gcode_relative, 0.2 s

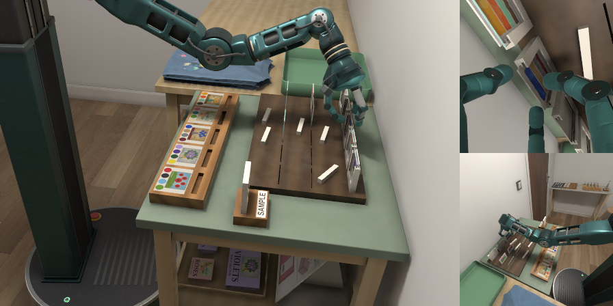R 718 -125 94, 28 -4 -96, -35 93 -14, 44, tips 0 -37 152, 15 9 152, -32 18 153. Base. Camera 376 -1119 649, 4 83 -56, 100 -2 3

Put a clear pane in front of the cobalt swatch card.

G91 G1 X-3.5 Y0.3 Z16.9 A0.0 B0.0 C0.0 S44.6
